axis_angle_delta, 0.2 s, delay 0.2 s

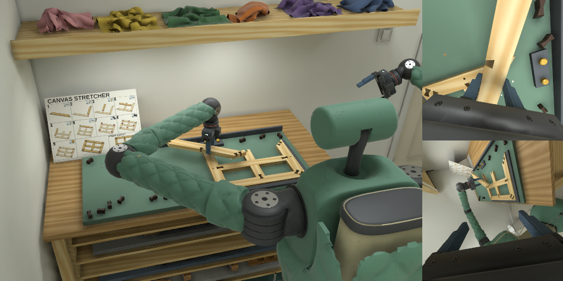R 631 -420 359, 3 86 -50, -10 -50 -86, 110. L 783 213 98, 0 0 -100, 84 -54 0, 44. Base. Camera -743 615 1168, 81 -22 -55, -25 -97 0

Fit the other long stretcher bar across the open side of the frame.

right position: 0.0 0.0 0.1; rotation: -0.92 0.22 -0.31 0.1
left position: 2.4 -10.4 0.2; rotation: -0.01 -0.01 1.00 18.0; gripper: 3.3
base: 0.0 0.0 0.0
